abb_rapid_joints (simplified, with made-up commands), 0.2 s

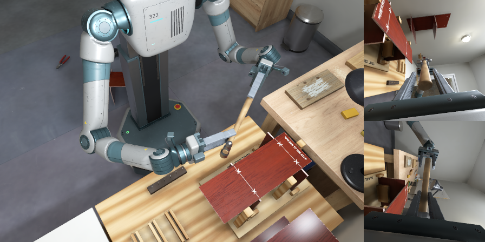R joints 28 28 -24 106 -73 54 -144, 596 -26 1109, 16 99 0, 0 0 100, 23. L joints 2 19 7 133 -95 62 -126, 512 127 1108, 51 -86 0, 3 2 100, 57. Torso joints 784. Base. Camera 897 -455 1987, -43 31 -85, 54 84 3
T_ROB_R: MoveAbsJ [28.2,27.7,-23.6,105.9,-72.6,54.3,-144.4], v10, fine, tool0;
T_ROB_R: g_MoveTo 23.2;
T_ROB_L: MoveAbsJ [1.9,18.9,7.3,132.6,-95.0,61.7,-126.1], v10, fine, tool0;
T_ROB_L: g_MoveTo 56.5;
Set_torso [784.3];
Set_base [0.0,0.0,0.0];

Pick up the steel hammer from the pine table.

T_ROB_R: MoveAbsJ [28.2,27.7,-23.5,106.0,-72.6,54.2,-144.5], v10, fine, tool0;
T_ROB_R: g_MoveTo 0.3;
T_ROB_L: MoveAbsJ [5.3,15.7,2.7,131.3,-101.1,61.5,-124.2], v200, fine, tool0;
